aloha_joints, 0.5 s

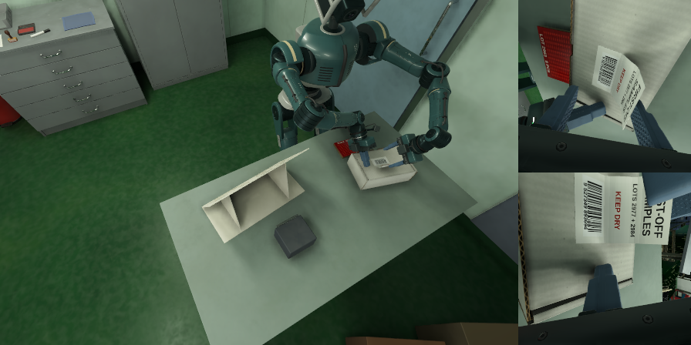R joints 93 14 -119 112 -145 72 20, 474 0 90, 69 9 -72, 71 10 69, 0. L joints 92 15 -103 58 121 -91 -60, 508 71 143, -38 -18 -91, 91 -21 -34, 67. Torso joints 414. Base. Camera 868 -707 988, -50 23 -83, 41 91 1
[1.607, 0.267, -1.791, 1.011, 2.116, -1.591, -1.050, 0.61, 1.629, 0.238, -2.070, 1.956, -2.525, 1.259, 0.355, 0.00, 0.414, 0.000, 0.000, 0.000]

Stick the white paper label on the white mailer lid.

[1.574, 0.191, -1.786, 0.853, 2.104, -1.622, -1.121, 0.19, 1.625, 0.238, -2.074, 1.949, -2.520, 1.254, 0.352, 0.00, 0.414, 0.000, 0.000, 0.000]
